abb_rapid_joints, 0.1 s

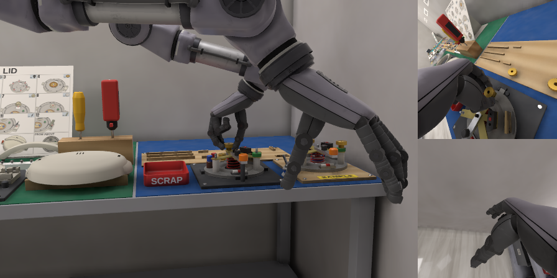R joints 28 -15 58 161 50 -170, 622 -9 113, 0 0 -100, 100 0 0, 96, tips 15 -12 123, 26 105 124, 5 106 125, -16 106 122, -40 102 103. L joints 22 21 50 9 -110 163, 351 503 57, 0 0 -100, 100 -6 0, 18, tips 14 -29 124, 22 -63 125, 5 -60 125, -12 -43 56, -28 -40 51. Torso joints 756. Base. Camera 627 -523 253, -30 94 -17, 95 30 -1
T_ROB_R: MoveAbsJ [28.3,-15.0,57.6,160.6,50.2,-169.6], vmax, fine, tool0;
T_ROB_R: g_MoveTo 96.0;
T_ROB_R: Set_thumb [15.0,-12.0,123.1];
T_ROB_R: Set_index [25.9,105.4,124.4];
T_ROB_R: Set_middle [5.0,106.3,125.3];
T_ROB_R: Set_ring [-16.1,106.2,121.7];
T_ROB_R: Set_little [-39.7,102.0,103.2];
T_ROB_L: MoveAbsJ [21.6,20.6,50.4,9.1,-109.7,162.9], vmax, fine, tool0;
T_ROB_L: g_MoveTo 17.9;
T_ROB_L: Set_thumb [14.1,-28.5,123.9];
T_ROB_L: Set_index [21.9,-62.8,125.2];
T_ROB_L: Set_middle [5.0,-60.1,124.9];
T_ROB_L: Set_ring [-11.8,-43.1,55.6];
T_ROB_L: Set_little [-27.8,-40.2,51.1];
Set_torso [755.7];
Set_base [0.0,0.0,0.0];

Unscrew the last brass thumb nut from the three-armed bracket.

T_ROB_R: MoveAbsJ [28.3,-15.0,57.5,160.6,50.2,-169.6], vmax, fine, tool0;
T_ROB_L: MoveAbsJ [21.6,20.7,50.5,9.1,-110.0,162.8], vmax, fine, tool0;
T_ROB_L: g_MoveTo 3.3;
T_ROB_L: Set_thumb [17.1,-42.5,119.9];
T_ROB_L: Set_index [20.9,-54.8,123.2];
T_ROB_L: Set_middle [5.0,-55.1,122.9];
T_ROB_L: Set_ring [-11.6,-43.2,55.6];
T_ROB_L: Set_little [-27.6,-40.3,51.1];
Set_base [-0.1,0.0,0.0];
